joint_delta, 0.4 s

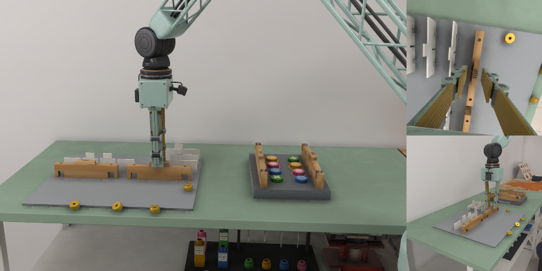R joints -5 38 96 0 46 -32, 833 72 79, 0 0 -100, -60 80 0, 36. Torso joints 22. Base. Camera -93 950 530, 62 -73 -29, -76 -65 0

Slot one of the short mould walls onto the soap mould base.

R500513507501482499500 B500500500
